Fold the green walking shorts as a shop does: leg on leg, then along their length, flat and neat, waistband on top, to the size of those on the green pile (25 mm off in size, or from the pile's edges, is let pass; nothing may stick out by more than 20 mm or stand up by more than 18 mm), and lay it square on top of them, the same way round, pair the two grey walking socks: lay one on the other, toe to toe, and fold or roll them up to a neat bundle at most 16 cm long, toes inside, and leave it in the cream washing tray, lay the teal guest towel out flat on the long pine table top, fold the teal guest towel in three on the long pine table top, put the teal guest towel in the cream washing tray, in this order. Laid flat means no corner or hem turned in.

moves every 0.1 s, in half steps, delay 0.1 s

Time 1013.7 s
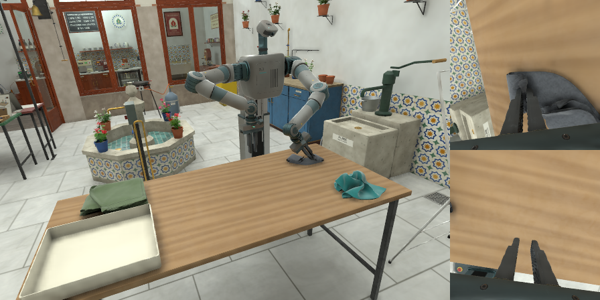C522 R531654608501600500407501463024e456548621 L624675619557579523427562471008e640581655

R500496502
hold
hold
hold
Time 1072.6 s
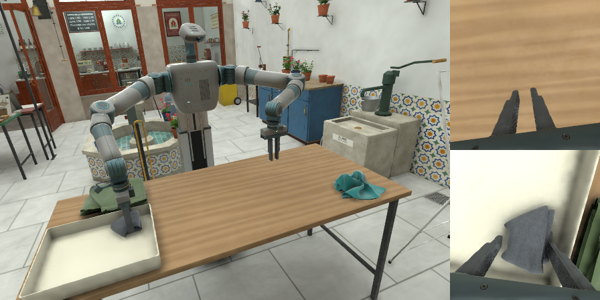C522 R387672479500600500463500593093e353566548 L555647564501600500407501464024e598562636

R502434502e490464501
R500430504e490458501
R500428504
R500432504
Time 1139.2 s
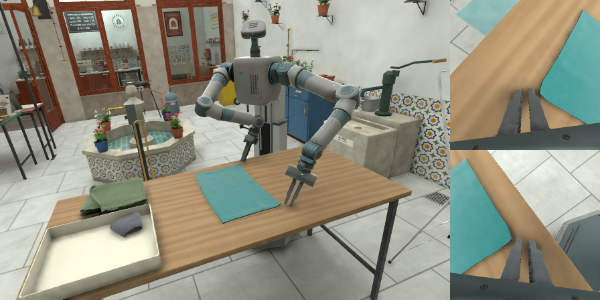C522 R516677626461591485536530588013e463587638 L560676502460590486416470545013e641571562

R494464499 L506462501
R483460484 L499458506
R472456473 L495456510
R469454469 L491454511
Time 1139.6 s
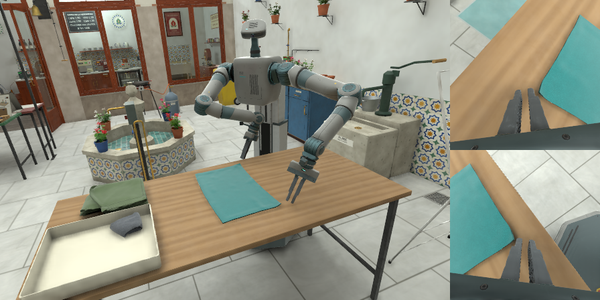C522 R516672627461591485536530588013e462584637 L562672502460590486416470545013e644568562

R467454467 L491452511
R469454467 L491452511
R469456467 L491454511
R469456465 L491454511
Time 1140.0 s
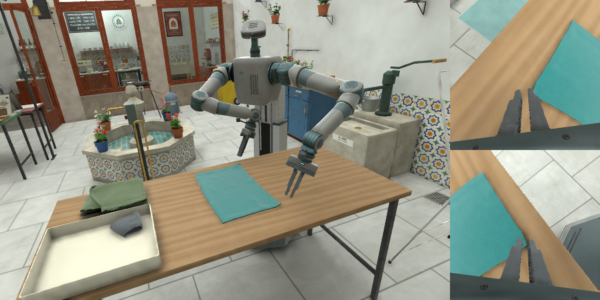C522 R511665622461591485536530588013e457577637 L561665503460590485416470545013e646566563

R469454465 L491454511
R469456467 L493454511
R478468478 L495466510
R487482489
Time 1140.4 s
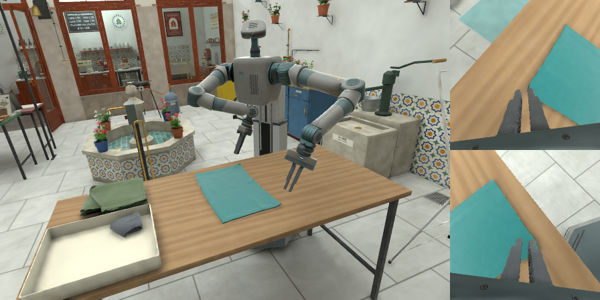C522 R506657615461591486537530588013e452571637 L559657504460591485416470545013e648563564

hold
hold
hold
hold
R505514507503500488487 L491514507505500488487
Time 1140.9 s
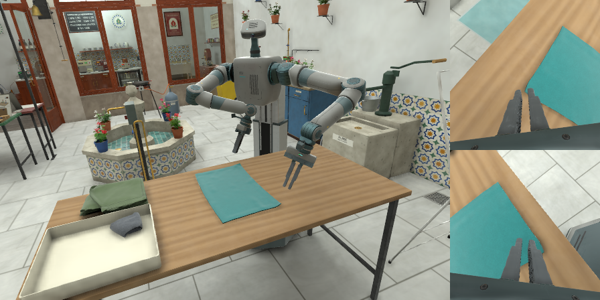C522 R504655613461591486536530588013e451569638 L559655505460590486416470545013e648563564

R513530511508500479500 L485530511508500477500
R519544514511500469500 L477544512511500467500
R521550514513500463500 L477548510513500463500
R521550514513500463500 L479548510513500461500
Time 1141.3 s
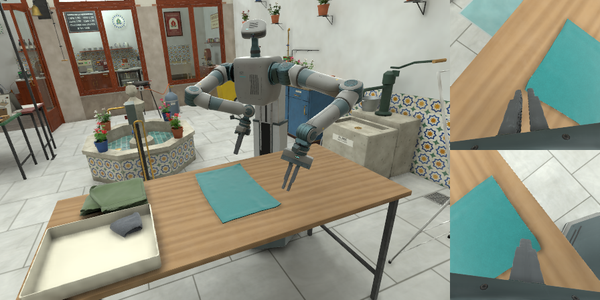C522 R506659615468594489539524589000e447572640 L557659506468594489414476544000e643565561

R523548514513500461500 L481546512513500461500e399522459
R525548514511500461500 L481546514511500461500
R523546514511500463500 L481544512511500463500
R515540511508500473500 L485538509
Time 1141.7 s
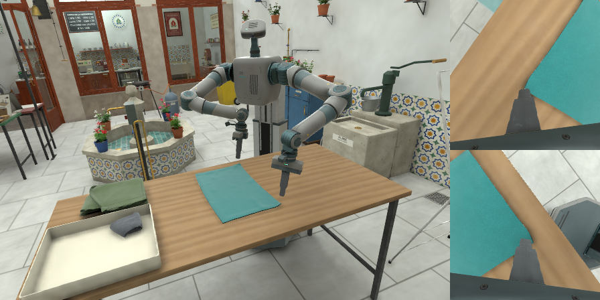C522 R509667616488599496542508590000e440579647 L554667507488599497410491543000e628569555

R509532507 L493530505503500484500
R505528507 L500524504
R504524504 L504522502
R504522504 L502520502
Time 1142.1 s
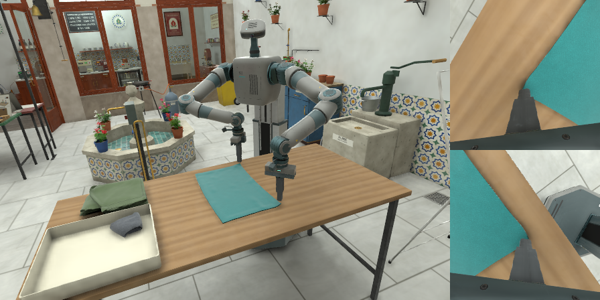C522 R511673617500600500543500590000e436585652 L552673508500600500410500543000e618572552

R502518504 L500518502
R500518504 L500516502
R499516506 L502516502
R499516506 L504514502
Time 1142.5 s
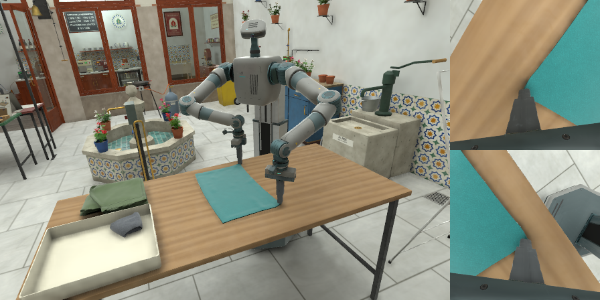C522 R511677618500600500543500590000e437587652 L552677508500600500410500543000e617574552

R501516506 L504514502
hold
L502504502
hold
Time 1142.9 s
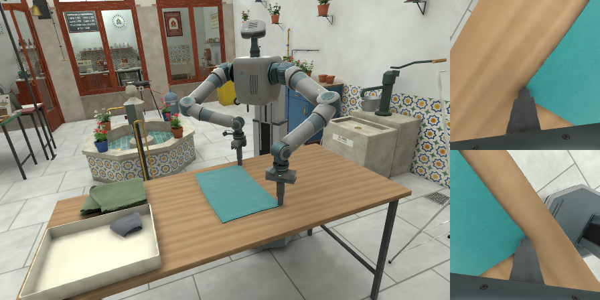C522 R511679618500600500543500590000e437589653 L553679508500600500410500543000e616575552

hold
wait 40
R502494504 L500492502
R502484504 L500482502
R502476504 L502474502
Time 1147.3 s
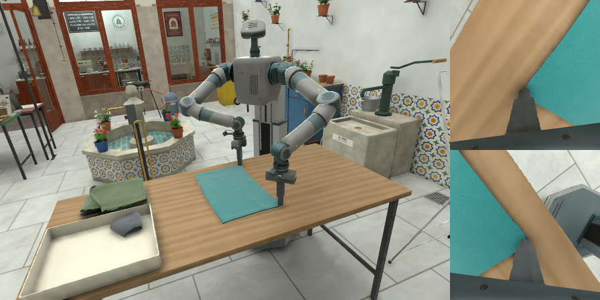C522 R511679618500600500543500590000e437589653 L553679508500600500410500543000e616575552

R500468502500500500540 L500466502500500500540
R494456501 L500454502
R488444499 L498442502
R482434496 L500432502
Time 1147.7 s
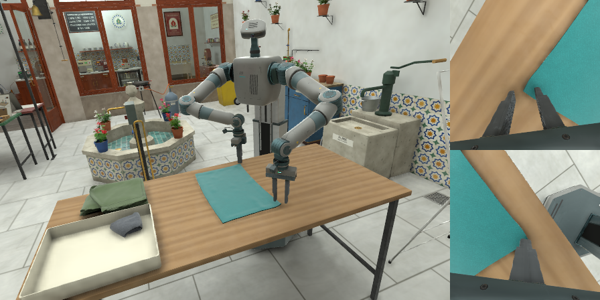C522 R511675618500600500543500590000e437586652 L553675508500600500410500543040e618573552

R482430496 L500428504
R480428496 L502426504
R482428496 L500426504e508468497
R480428496 L500426504
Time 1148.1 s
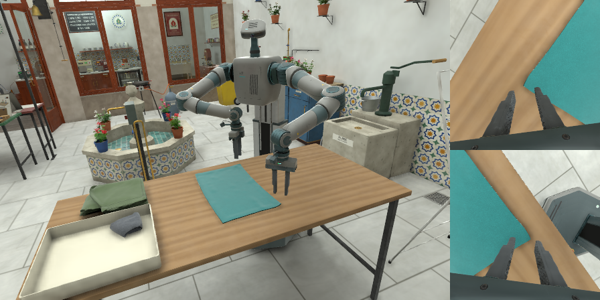C522 R508663617500600500543500590040e433579652 L553663508500600500410500543040e621569552

R482432496e484450499 L500430502
R486450499e490460497 L500448502
R494470499
hold
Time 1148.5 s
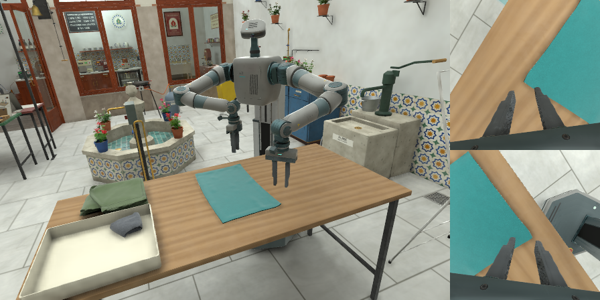C522 R506653616500600500543500590040e430572652 L553653508500600500410500543040e623564552

hold
hold
hold
B501499502
B503494508
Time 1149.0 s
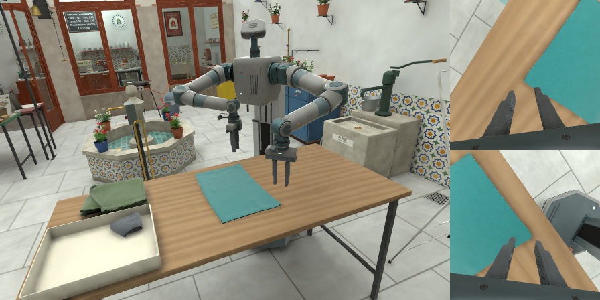C522 R506653616500600500543500590040e430570652 L553653508500600500410500543040e623563552

B506488518
B509481528
B512475537
B516469546
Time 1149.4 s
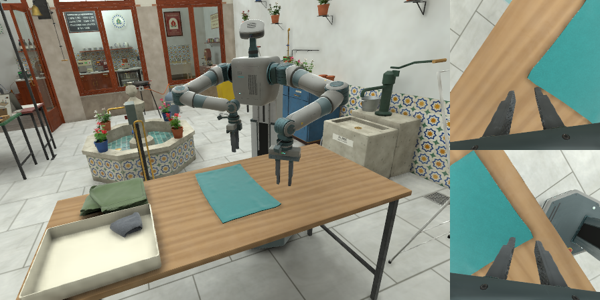C522 R506653615500600500539500592040e428570648 L557653509500600500408500540040e625563557

B519464554
B522459562
B524455568
B526452574
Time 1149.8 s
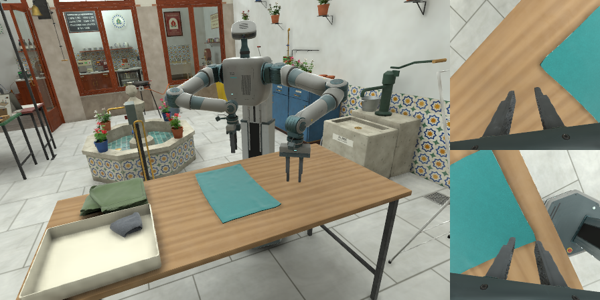C522 R503653612500600500524500597040e422570633 L571653515500600500403500525040e631563572

B528450578
B530447582
B531445584
B531445585
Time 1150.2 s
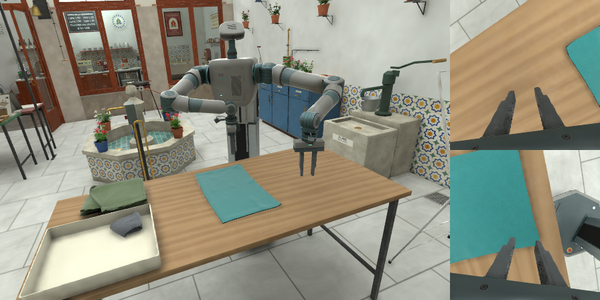C522 R502653607500600500502500600040e418570609 L590652528500600500400500502040e635563596

B531445585
B530446584
B529447582
B528450578
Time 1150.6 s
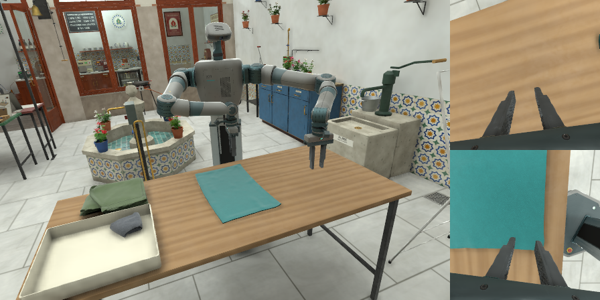C522 R502653601500600500477500597040e420570583 L606653546500600500402500478040e634563624

B526453573
B524456567
B521460560
B518465553
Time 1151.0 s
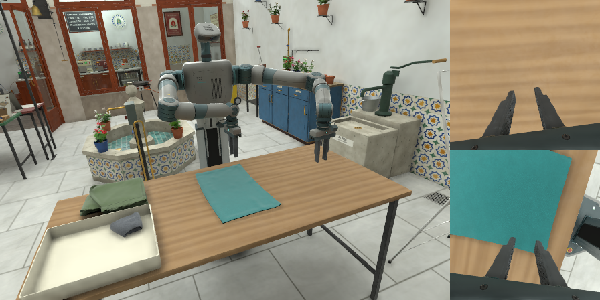C522 R503653596500600500457500590040e427570561 L617653564500600500409500458040e627563646

B515471545
B512476536
B509482526
B506489517
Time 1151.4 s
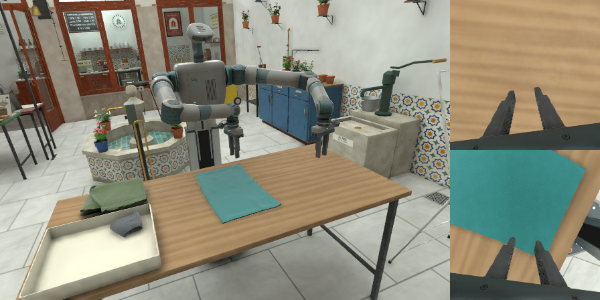C522 R504653593500600500445500584040e434570548 L621653577500600500416500446040e620563660

hold
hold
hold
hold
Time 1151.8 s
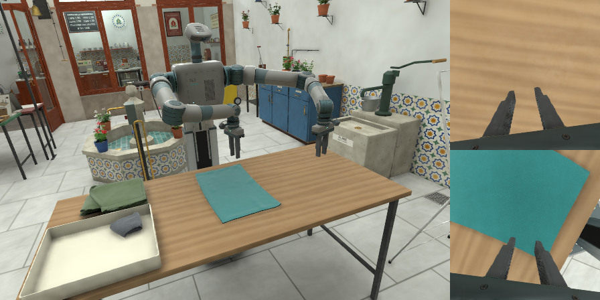C522 R505653592500600500443500582040e436570545 L622653579500600500418500443040e619563662

hold
hold
hold
hold
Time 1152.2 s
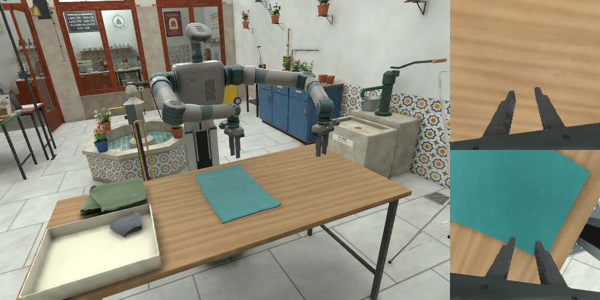C522 R505653593500600500443500582040e436570545 L622653579500600500418500443040e619563662

hold
R491500463500510498500 L474500478498510500500
R485504424500520496500 L448502451496520500500
R478506390501530494500 L424504427496530500500
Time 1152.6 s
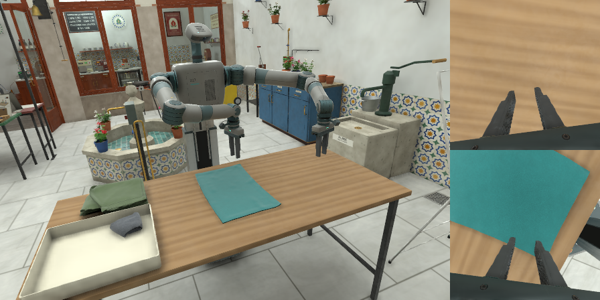C522 R505653592500600500444500583040e435570545 L622653579500600500417500444040e619563662

R475508377501534494500 L417506418494532497500
R477508375501534494500 L417506418494534497500
R479506376501534494500 L419506421494534499500e473512423
R479506378501534494500 L419506423494534499500
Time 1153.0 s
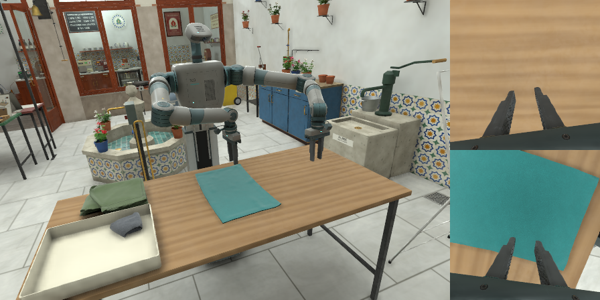C522 R501654574503600501458501591040e422570541 L610654567500600497409499459040e616566652

R477506375499534494500 L419506421494534499500
R475506375499534494500 L417504420494534499500
R475506375498534496500 L417504418494534499500
R477506375501534494500 L417506420494534499500
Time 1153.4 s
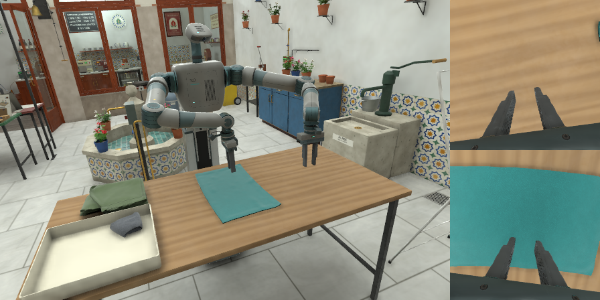C522 R498655554506600500476501597040e412571540 L597655554500600495403498476040e611568640

R477508375501534494500e472498498 L417506420494534499500
R477508375499534494500e472502500 L417506420494534499500
R477506375499534494500e480504500 L417506420492532499500
R477506375499534494500e490508501 L417506420492532499500
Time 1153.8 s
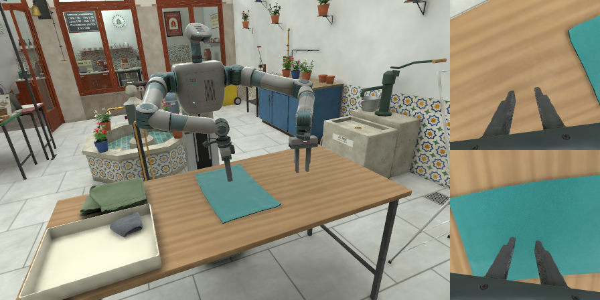C522 R495657534509600500495501600040e406571539 L585657541498600492400498495040e604570628

R475506375499534494500 L417506420492534497500
R477506375499534494500 L417506420494534497500
R477506375499534494500 L417506420494534497500e429510421
R477506375499534494500 L417506420494534499500e425510421
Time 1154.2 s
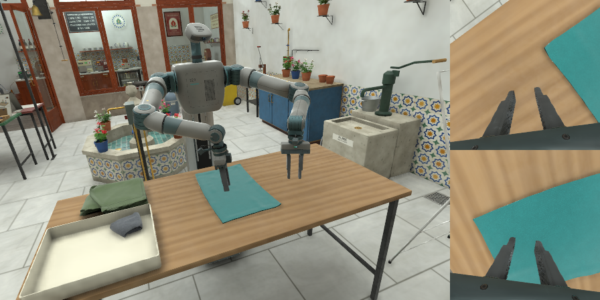C522 R492658514511599498513501599040e404572539 L572658528497599489401499514040e595572617

R477506375498534496500 L417504420494534499500e420508425
R477506375498534496500 L417504420494534499500
R478504384498532496500 L420504425494532499500
R483504416498524496500 L441502445494522499500
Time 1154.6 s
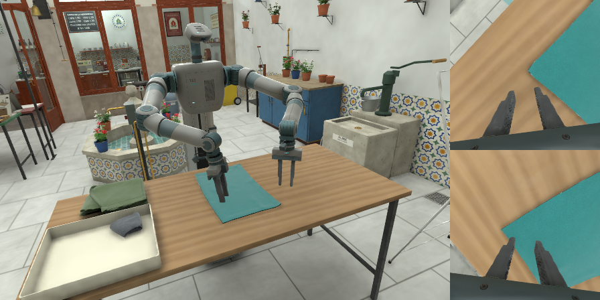C522 R488659494513599496532500595040e408573540 L559659515495599487405499532040e584573605

hold
R495498484 L487498491
hold
hold
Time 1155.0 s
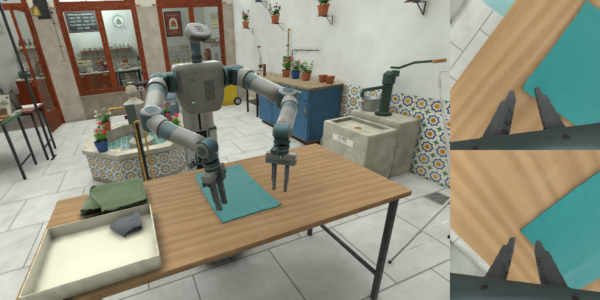C522 R486660483515599495541499591040e412574540 L552660508494599486409500541040e577575599

hold
hold
hold
R502498504 L500498504
hold
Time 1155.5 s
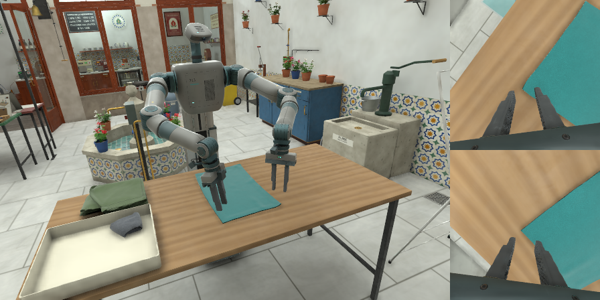C522 R486660483515599494541500591040e412574540 L551660508494599485409500541040e577575599

hold
R500498502 L500498502
hold
L500498502
hold
R500506502502500500500 L500506502502500500500
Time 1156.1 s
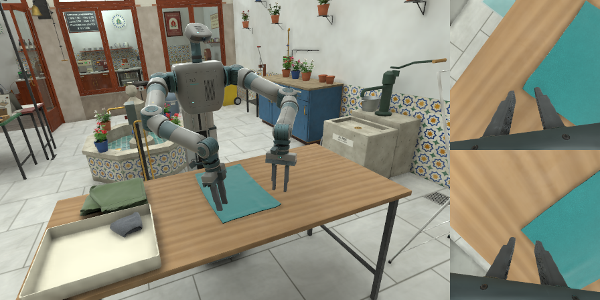C522 R486660483515599494541500591040e412574541 L552660508494599485409500541040e577575599

R500520500504500502500 L502522500504500500500
R500536498506500503500 L502536498506502503500
R502544496506498503500 L504546496508502503500
R503548494508500503500 L505546494508500503500
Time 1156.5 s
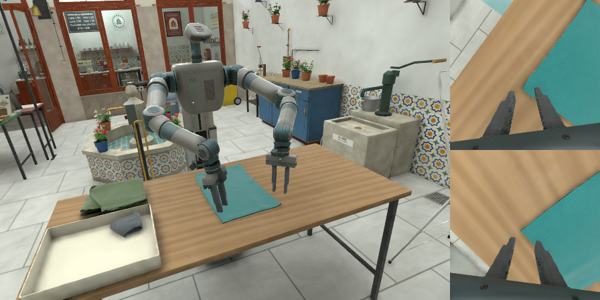C522 R487663482514599496541498591040e416576541 L552663508493599487409499541040e574576598

R502548496508498503500 L503546494508500503500
R500542498 L502544496506500503500
R500536502502500502500 L502536498
R498530504 L500530502
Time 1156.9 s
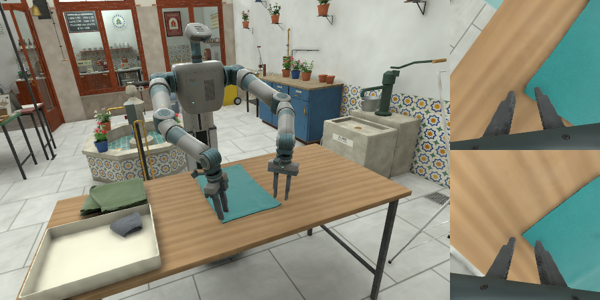C522 R487671481513599500541495591040e426580545 L553671506491599492409495541040e567581595

R498526504 L498528504
R498522504 L498524504
R498518504 L498518502
R495514506 L500514502
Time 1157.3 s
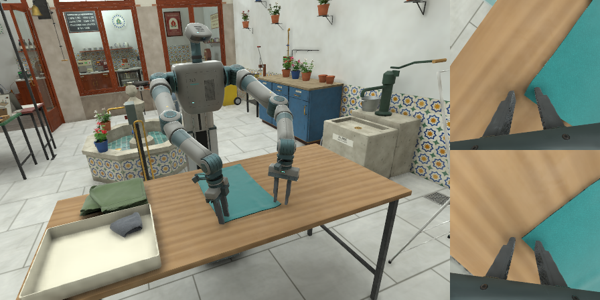C522 R487676481512599501541495591040e431583547 L553676506491599492409495542040e563584594

R497510506 L498510504
R495508508 L498510504
R495508508 L498510504
R497506508 L498508504
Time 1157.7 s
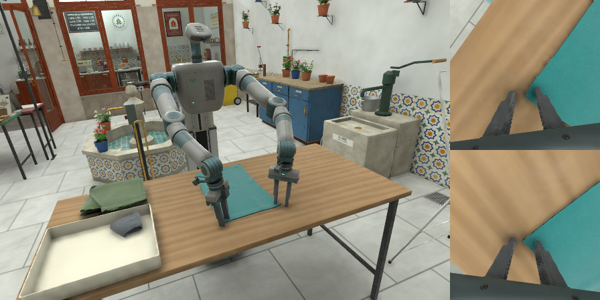C522 R487679480512599500541495591040e435584549 L553679506491599492409495541040e562585593

hold
hold
hold
hold
